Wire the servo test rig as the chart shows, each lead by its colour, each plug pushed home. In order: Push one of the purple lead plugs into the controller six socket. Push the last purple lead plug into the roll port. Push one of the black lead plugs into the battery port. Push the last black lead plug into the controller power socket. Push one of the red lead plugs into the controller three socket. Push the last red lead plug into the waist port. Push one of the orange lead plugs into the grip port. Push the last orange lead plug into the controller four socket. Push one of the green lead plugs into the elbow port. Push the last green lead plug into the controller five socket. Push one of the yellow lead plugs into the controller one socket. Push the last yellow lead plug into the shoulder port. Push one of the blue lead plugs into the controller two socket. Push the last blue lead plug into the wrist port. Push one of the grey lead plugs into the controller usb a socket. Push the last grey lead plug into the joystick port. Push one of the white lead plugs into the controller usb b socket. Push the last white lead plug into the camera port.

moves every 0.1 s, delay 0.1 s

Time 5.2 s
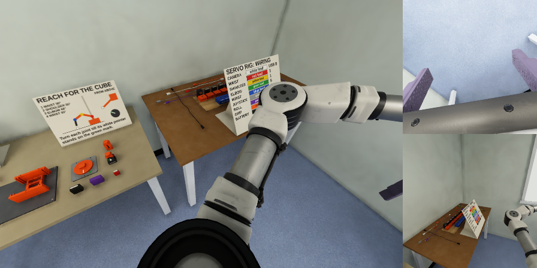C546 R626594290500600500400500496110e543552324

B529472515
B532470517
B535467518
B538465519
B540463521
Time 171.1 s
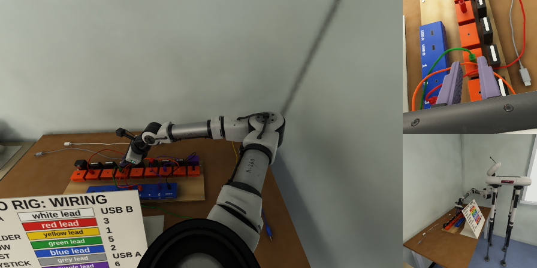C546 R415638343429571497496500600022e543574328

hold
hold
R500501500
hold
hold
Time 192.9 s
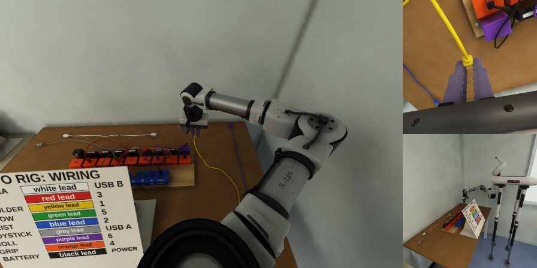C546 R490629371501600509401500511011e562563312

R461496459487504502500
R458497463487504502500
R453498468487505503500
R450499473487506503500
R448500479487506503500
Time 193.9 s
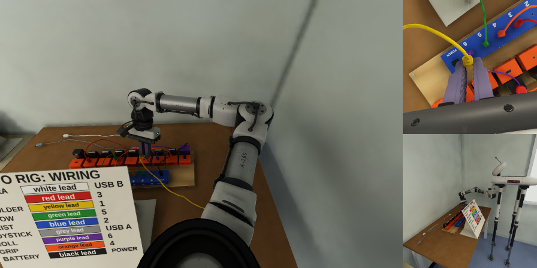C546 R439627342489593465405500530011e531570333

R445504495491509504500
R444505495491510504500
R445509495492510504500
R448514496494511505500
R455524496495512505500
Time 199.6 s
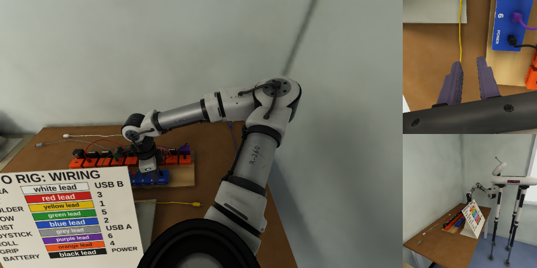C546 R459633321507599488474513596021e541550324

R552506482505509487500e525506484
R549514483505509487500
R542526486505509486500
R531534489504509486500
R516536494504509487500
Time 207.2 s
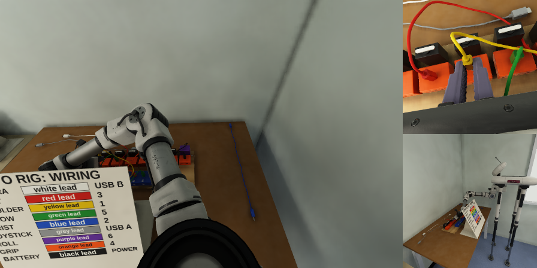C546 R379652357497571570600500504011e461572331

R500506500
R500506500
R500506499
R500507499
R500508499
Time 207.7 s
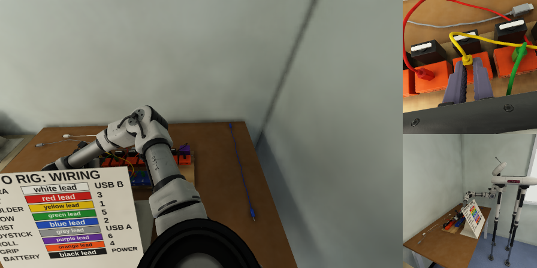C546 R379654357497571571600500504011e460574331

R500508499
R500509499
R500511500
R500511499
R500512499
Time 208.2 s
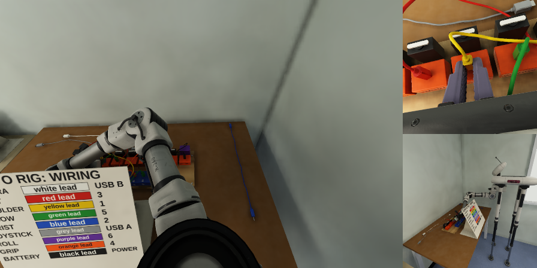C546 R379657357497570571600500504011e460575331

R500513499
R500500500499500500500
hold
hold
hold
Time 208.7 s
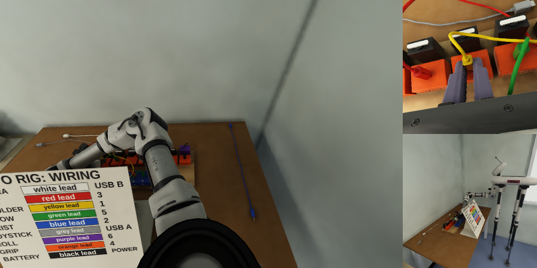C546 R379656357497570571600500504011e460575331

hold
hold
R500499499499499500515
hold
hold
hold
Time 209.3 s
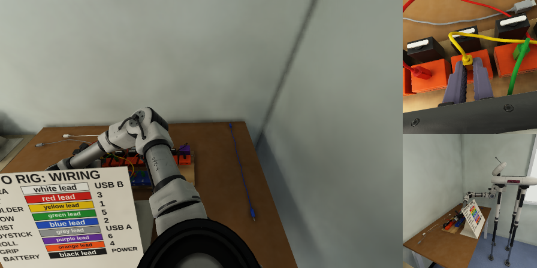C546 R379656357496571571600500505011e461575331

hold
hold
R500497498499500500500
R500492493497499500500
R500483488493497499500
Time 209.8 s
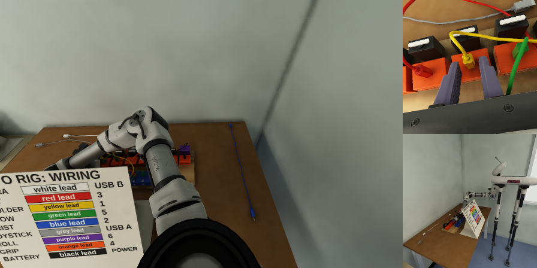C546 R379655356496572570600500505026e461575331

R501474485487495499500
R500465486484492499500
R500457491484490498500
R505454497484489497500
R513455505485488497500
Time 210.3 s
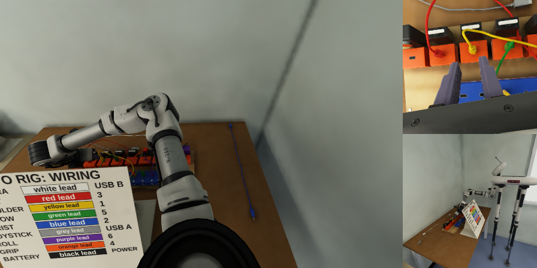C546 R379638350491586550598500518026e470565334

R523462512486486496500
R533473517487485496500
R541484520488485496500
R544492521489485495500
R545496522490484495500
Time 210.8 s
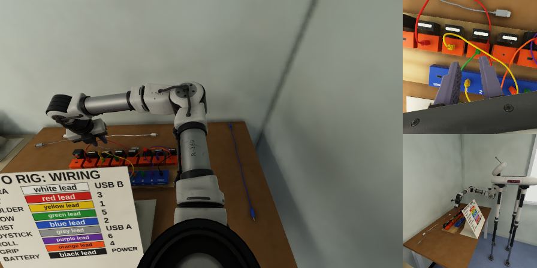C546 R396622357488596525590500543026e490559337

R545499522492484495500
R545500522493483494500
R544500521493482494500
R545500521494482494500
R545501522495482495500
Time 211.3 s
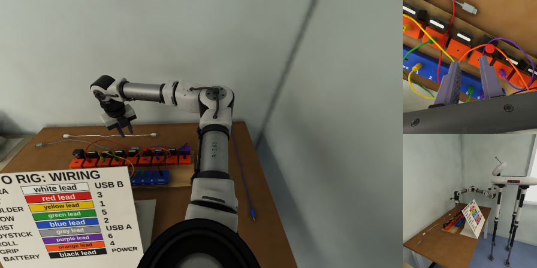C546 R420622369493600507572500569026e508561337

R545500522495482495500
R545500522496482494500
R545500522497482494500
R545501521498482494500
R545501521498482495500
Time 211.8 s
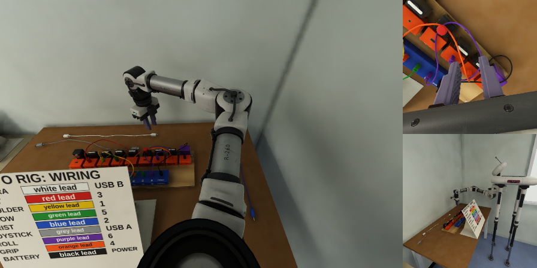C546 R444622381502600499545500589026e519562336

R545500522498481495500
R545500522499481495500
R545500522500481495500
R545500521500481496500
R545500521500481496500
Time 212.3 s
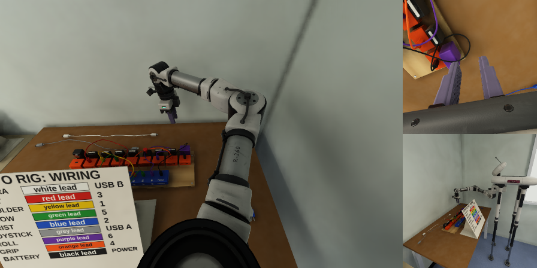C546 R468622393512599499511500599026e528562333

R545500521500481496500
R545500522500481496500
R545500522501481497500
R545500522501481497500
R544500521501481497500
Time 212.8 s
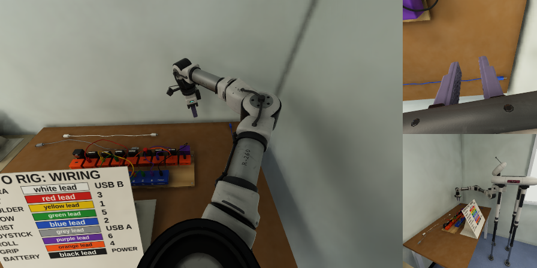C546 R493622405517598504476500597026e536562330

R544500521501481497500
R545500521502481497500
R545500522502481498500
R545501522502481498500
R545503522502480498500
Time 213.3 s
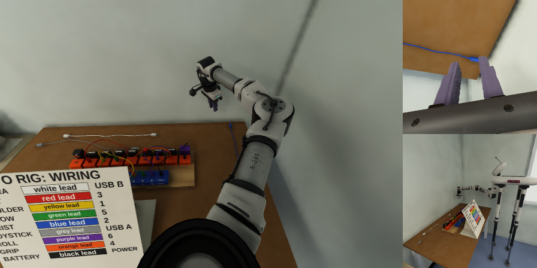C546 R517622416519597513444500583026e542563327

R544507521501480498500
R543512520501481499500
R538520519502481499500
R533529516502481499500
R525539512502480499500
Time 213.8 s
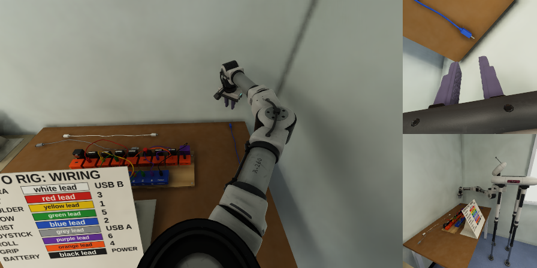C546 R539629427515597521418500557026e546569326

R516545508502480499500
R507545504502481499500
R502539501502481499500
R500530500501483500500
R500521500501486500500
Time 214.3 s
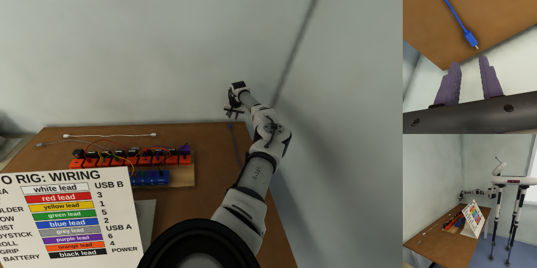C546 R546651430507596528403500524026e548582325

R499512500501491500500
hold
R500500500500499500500
hold
hold
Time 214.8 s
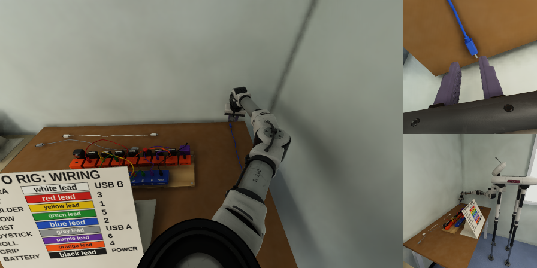C546 R545655430504596529401500513026e549585324

R499504502504500499500
R499509505508500499500
R500511505512501498500
R499511505514501498500
R499511503515500498500
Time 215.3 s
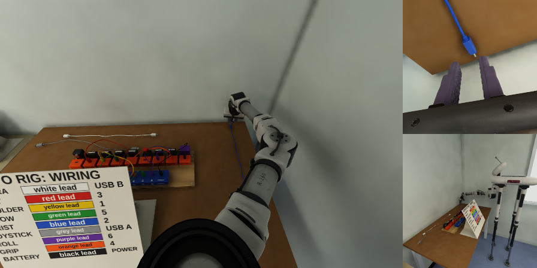C546 R545659432506591541401500514026e553587321

R499511503516500498500
R500512502516500498500
R500512501515500498500e512516484
R500512501513500498500
R500511500510500498500
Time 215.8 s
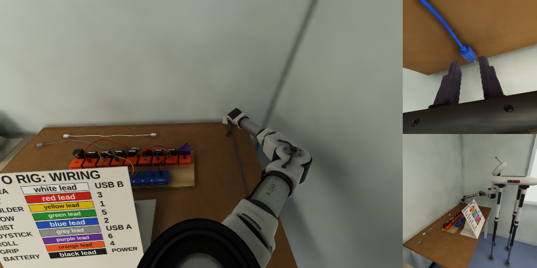C546 R545665433509576565401500514026e561593312

R500507500505500499500
hold
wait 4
R501501499
hold
R500501500
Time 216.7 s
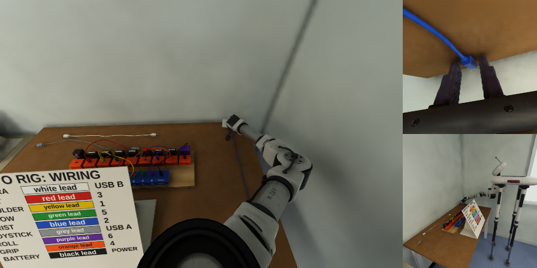C546 R545667433510571570401500514026e562597310

hold
hold
R500500500500500500474
hold
hold
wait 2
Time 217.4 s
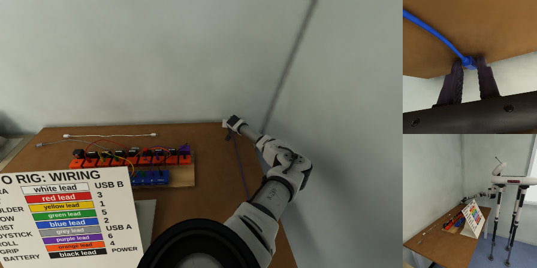C546 R545668433510571570401500514013e562597310

hold
R500498500
R500492500499500500500
R500483500497500501500
R500473499494501501500
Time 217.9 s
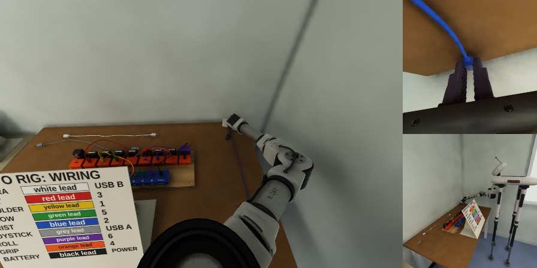C546 R545665433510572569401500514011e563596310

R498464498490501501500
R491457491488501502500
R483454483488501503500
R475460474488502502500
R468470467487502502500
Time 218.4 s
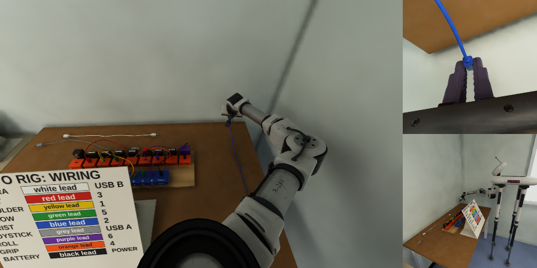C546 R540644428509583555401500516011e563580312

R463480462487502502500
R462487459487501503500
R461491458488501503500
R461494458488502503500
R460495458487502502500
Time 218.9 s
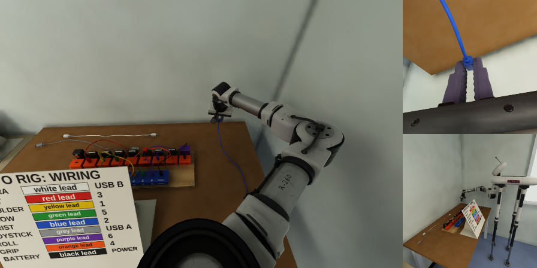C546 R520635407506593535402500519011e564568310

R460495458487502502500
R460494458488502503500e494495505
R460494458488502503500e494498506
R458495460487501503500
R456496462487501503500
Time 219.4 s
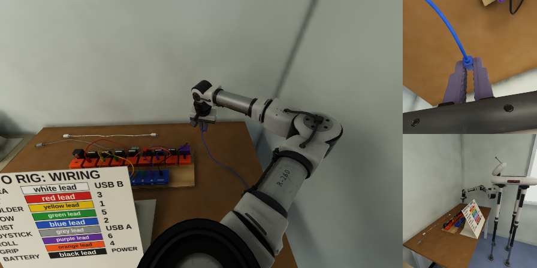C546 R499632384503599514403500522011e561564312

R454497464488502503500
R453496466488502503500
R451497469488502504500
R450499472488502504500
R448499475488501503500
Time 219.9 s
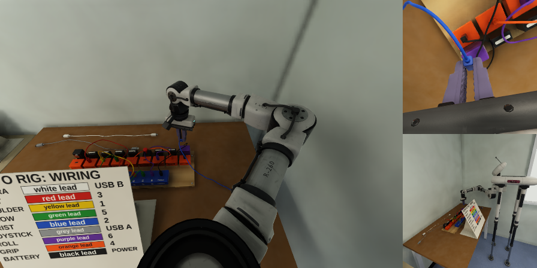C546 R474630366497600491403500525011e552564320

R447499477488501503500
R446500479488502504500
R446500480488502504500
R447500480489502504500
R447500480489502504500
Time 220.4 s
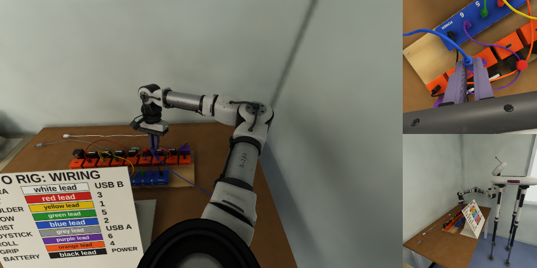C546 R445630354491595469404500528011e534569332

R446500480489501504500
R446502480489501504500
R447506480489502504500
R449511481488502504500
R455522483489502504500
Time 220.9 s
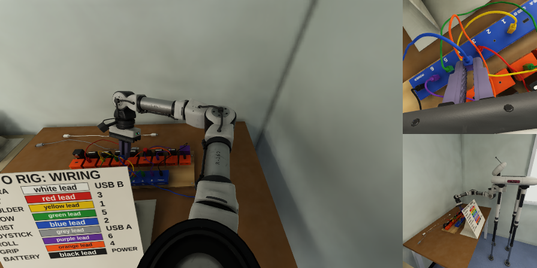C546 R417632343484586451405500531011e512578338

R463531486489502504500
R478535492489502505500
R491533497490502505500
R499526500493501503500
R500517500496501501500
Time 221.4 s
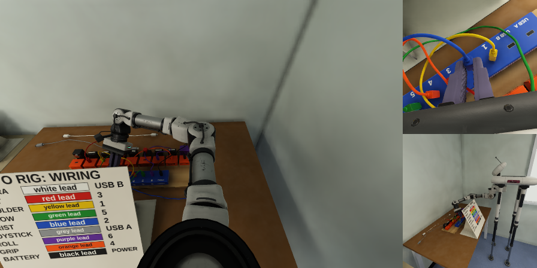C546 R403648338477572435406500534011e499594338

R500508500
R500503500
hold
hold
hold
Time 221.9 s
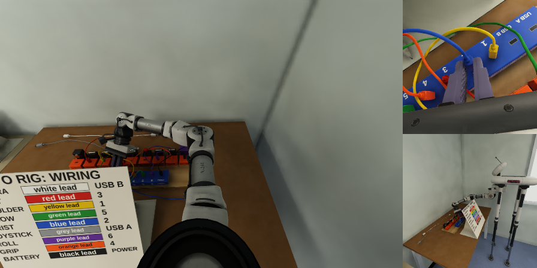C546 R403651338476571434406500534011e498598337

hold
R500501499
R500504498
R500506499
R500506500
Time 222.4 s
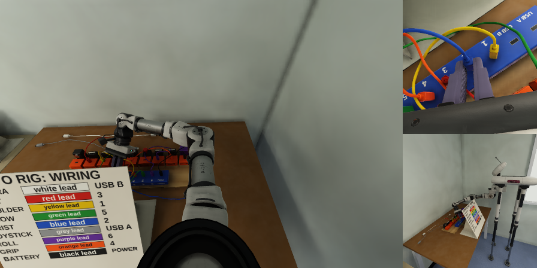C546 R403652337476571434406500534011e498598337

R500506500
R500506500
R500506500500500500500
R500507500
R500508500
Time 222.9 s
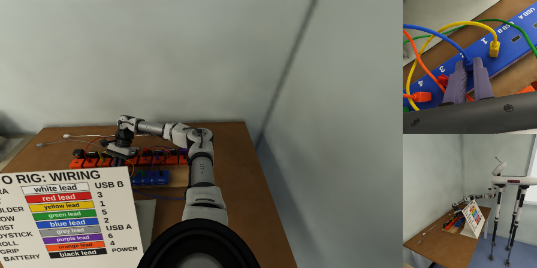C546 R403655337476571433406500534011e497600337

R500508500
R500510500
R500511500
R500511500
R500513500
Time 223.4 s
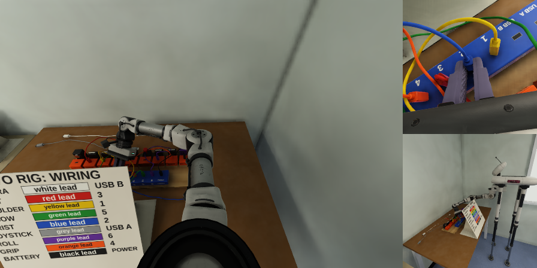C546 R403656338475570433406500534011e497601337

R500500500500500500500
R500500500501500499500
hold
hold
hold
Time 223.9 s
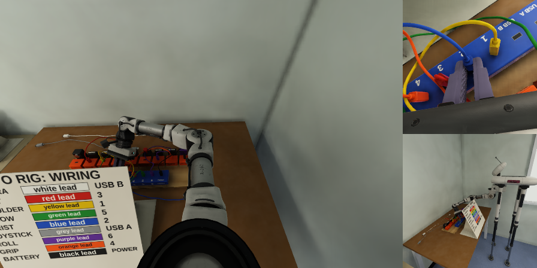C546 R403656337476570433406500534011e497601336

hold
R500499500500500500515
hold
hold
hold
hold
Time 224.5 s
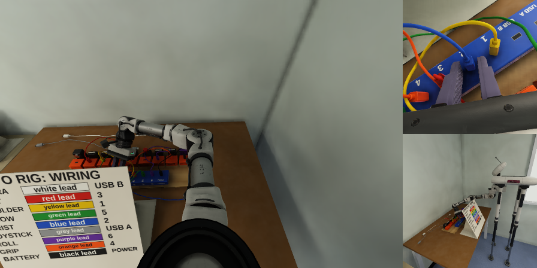C546 R403656337476570433406500534026e497601336

hold
R501498502501500499500
R503493506501501498500
R504485510502504496500
R505475514504508493500
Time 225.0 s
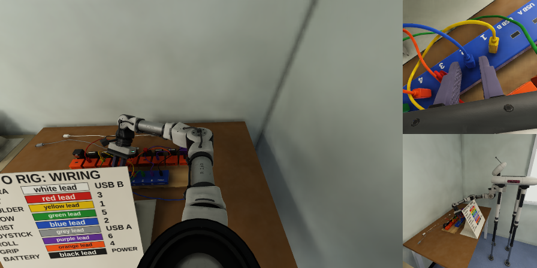C546 R404654339476572434407502536026e497599337

R505465514506510490500
R505455510507511488500
R507450504507511488500
R517452497507511489500
R530461492506511489500
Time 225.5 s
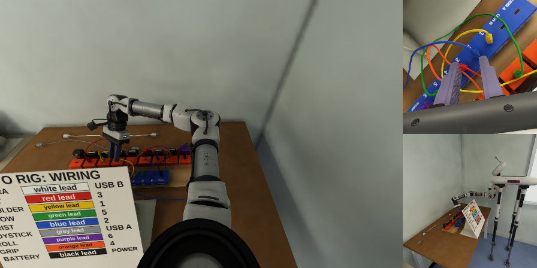C546 R408632344480583448417513554026e502582339

R542474488506511488500
R549485486506511488500e544465489
R552493485506511488500e545469486
R553498485506511488500e543473483
R553500485506511488500
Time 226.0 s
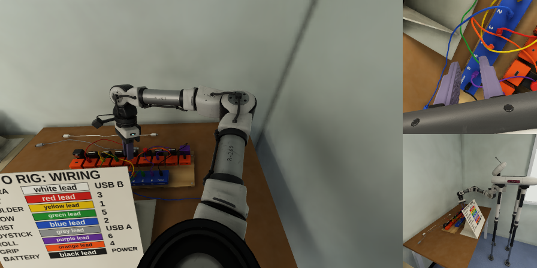C546 R432621337489592463434521572026e522563335

R553501485506511488500
R553501485506511488500
R553501484506511488500
R554500484506511488500e535488474
R554500485507511488500e535495474
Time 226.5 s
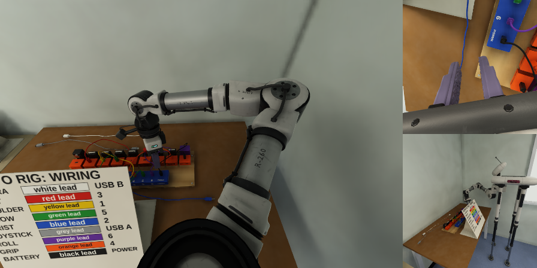C546 R460622329503597475456524587026e543550323

R553501485507511488500e535503474
R552503485506511488500e532502473
R552508486506511488500
R549516487506511488500e524498474
R543527488506511488500e520514484
